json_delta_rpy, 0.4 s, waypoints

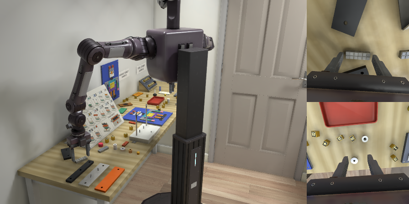R 473 -378 112, 0 0 -100, 51 -86 0, 47. L 102 567 27, 0 0 -100, 7 -100 0, 72. Base. Camera -1095 1026 766, 74 -58 -34, -61 -79 1

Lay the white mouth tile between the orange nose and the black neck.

{"right": {"position": {"x": -0.1, "y": -0.1, "z": 0.0}, "rotation": {"roll": 0.1, "pitch": 0.0, "yaw": 0.0}}, "left": {"position": {"x": -0.1, "y": -0.5, "z": -8.2}, "rotation": {"roll": 0.0, "pitch": -0.1, "yaw": 0.0}}, "base": {"forward": 0.1, "left": -0.1, "turn_left": 0.0}}
